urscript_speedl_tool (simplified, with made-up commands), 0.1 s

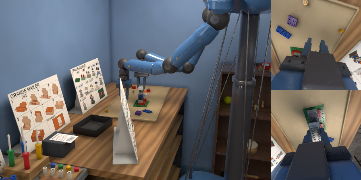R 43 568 2020, 0 100 0, 98 0 -20, 30. L -72 601 1863, 0 100 0, -98 0 19, 30. Base. Camera 706, 0 28 96, 100 0 0

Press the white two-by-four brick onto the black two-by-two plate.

right: speedl(in_tool([0.000, 0.003, 0.005, 0.00, 0.00, -0.04]), a=5)
right: rq_move(255)
left: speedl(in_tool([0.000, 0.000, 0.000, 0.00, 0.00, 0.00]), a=5)
left: rq_move(175)
set_base([0.000, 0.000, 0.00])
